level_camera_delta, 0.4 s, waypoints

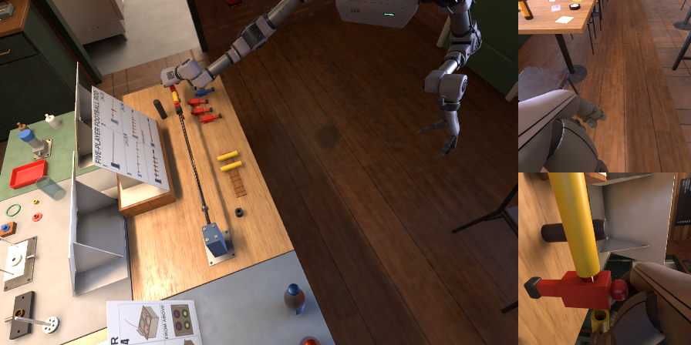R -545 911 1203, -29 67 68, -94 -7 -33, 15, tips 15 32 124, 22 62 125, 5 61 125, -12 43 56, -28 40 51. L 571 958 750, -50 86 -8, -65 -31 70, 96, tips 15 12 123, 26 -105 124, 5 -106 125, -16 -106 122, -40 -102 103. Base. Camera 1873, -9 82 56, 99 11 0

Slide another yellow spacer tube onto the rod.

R523499436513498504486t501512497i499493498m500496499r500499501l500500500 L500500500t500500500i500500500m500500500 B500500500
